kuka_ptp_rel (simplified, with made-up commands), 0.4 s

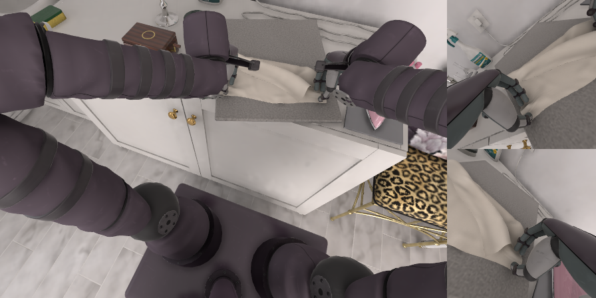R joints -17 5 9 130 -60 26 55, 526 -80 888, 2 0 -100, 97 26 2, 22, tips 14 20 140, 24 58 140, 6 57 140, -9 32 70, -22 32 63. L joints -9 -11 12 144 -65 34 74, 455 175 887, 2 0 -100, -99 -12 -1, 21, tips 15 -21 140, 24 -57 140, 7 -57 140, -9 -32 70, -22 -32 63. Torso joints 333. Camera 29 23 1358, 43 17 -89, 36 -93 0

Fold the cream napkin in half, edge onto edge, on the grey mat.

R: PTP_REL {A1 0.05, A2 -0.52, A3 -0.55, A4 1.19, A5 -3.04, A6 -1.36, A7 2.71}
R: GRIP(0.0)
R: SET_thumb({thumb_x 1.2, thumb_y 15.2, thumb_z -4.3})
R: SET_index({index_x -1.5, index_y -8.4, index_z -2.8})
R: SET_middle({middle_x 0.0, middle_y -7.5, middle_z -3.2})
R: SET_ring({ring_x 0.0, ring_y 1.1, ring_z -5.9})
R: SET_little({little_x 0.0, little_y 0.0, little_z -3.0})
L: PTP_REL {A1 0.52, A2 -0.28, A3 0.17, A4 0.93, A5 -2.95, A6 -0.73, A7 2.34}
L: GRIP(0.0)
L: SET_thumb({thumb_x 1.7, thumb_y -14.4, thumb_z -4.3})
L: SET_index({index_x -1.0, index_y 7.4, index_z -2.5})
L: SET_middle({middle_x -0.3, middle_y 7.8, middle_z -2.7})
L: SET_ring({ring_x 0.0, ring_y -1.5, ring_z -6.5})
L: SET_little({little_x 0.0, little_y -0.4, little_z -3.9})
